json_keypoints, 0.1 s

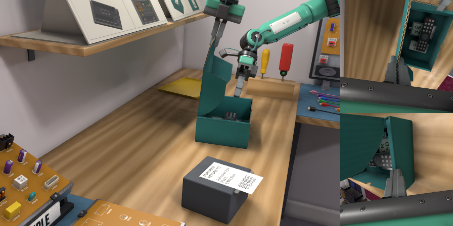R 531 -309 90, 14 58 -80, 4 -81 -58, 0. L 615 -182 285, 21 -2 -98, -98 3 -21, 2. Base. Camera 525 917 468, 18 -92 -36, -98 -21 5
{"right": {"points": [514.1, -378.6, 186.5, 530.2, -301.0, 95.9, 531.1, -317.2, 84.3]}, "left": {"points": [589.9, -179.8, 402.1, 604.4, -181.3, 282.4, 626.2, -182.0, 287.2]}, "base": [0.0, 0.0, 0.000]}

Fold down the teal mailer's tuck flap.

{"right": {"points": [513.9, -377.3, 175.3, 529.7, -301.2, 83.2, 530.6, -317.7, 71.9]}, "left": {"points": [549.4, -178.8, 379.5, 591.6, -180.6, 266.7, 610.0, -181.3, 275.5]}}
